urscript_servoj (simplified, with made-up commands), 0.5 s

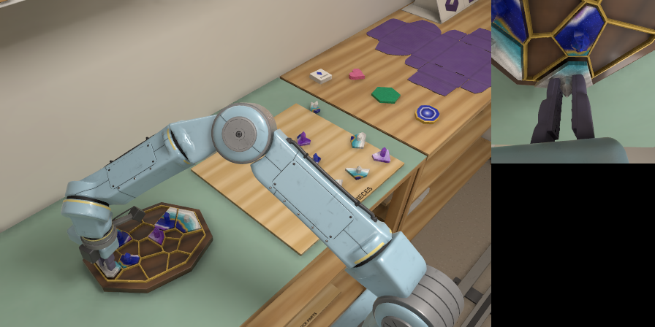R joints -5 57 43 81 -61 69 -67, 593 287 55, 0 0 -100, -97 -26 0, 12. Torso joints 496. Base. Camera -28 478 884, 53 -51 -68, -70 -72 0
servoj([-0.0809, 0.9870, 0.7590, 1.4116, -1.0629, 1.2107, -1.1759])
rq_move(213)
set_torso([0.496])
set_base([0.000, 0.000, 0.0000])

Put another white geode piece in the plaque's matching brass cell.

servoj([-0.0845, 1.0039, 0.7505, 1.4148, -1.0670, 1.1871, -1.1607])
rq_move(177)
